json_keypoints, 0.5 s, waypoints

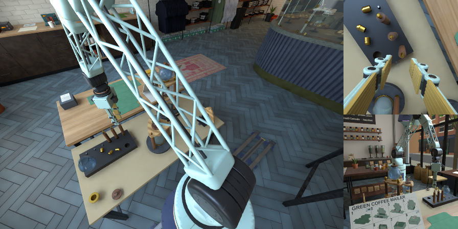R 738 124 960, -2 -1 -100, 79 -61 -1, 44. Base. Camera 43 163 1661, 53 -40 -75, -60 -80 0
{"arm": {"points": [739.5, 125.6, 1080.2, 712.4, 143.7, 960.4, 762.8, 104.6, 960.1]}, "base": [0.0, 0.0, 0.000]}

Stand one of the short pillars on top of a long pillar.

{"arm": {"points": [744.4, 130.6, 1071.0, 719.8, 150.3, 950.9, 770.2, 111.1, 951.1]}, "base": [0.1, -0.1, 0.000]}
